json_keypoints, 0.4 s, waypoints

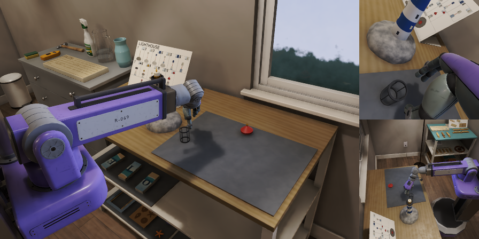R 596 129 901, 0 1 -100, 52 85 1, 57, tips 15 12 122, 24 83 123, 6 83 123, -9 31 78, -18 32 70. Camera 23 -703 1565, 45 71 -54, 81 -58 -9
{"arm": {"points": [595.4, 128.2, 1021.0, 575.9, 96.1, 900.8, 615.8, 161.5, 901.3], "thumb": [14.5, 11.7, 121.8], "index": [23.7, 83.3, 122.9], "middle": [6.4, 83.4, 122.8], "ring": [-8.7, 31.4, 78.4], "little": [-18.1, 32.0, 70.1]}}

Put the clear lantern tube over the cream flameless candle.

{"arm": {"points": [594.7, 126.2, 1013.2, 575.7, 93.3, 893.1, 614.4, 159.8, 893.4], "thumb": [14.6, 11.0, 121.7], "index": [23.7, 83.5, 122.9], "middle": [6.7, 83.7, 122.8], "ring": [-9.0, 31.2, 77.1], "little": [-17.9, 32.3, 70.8]}}
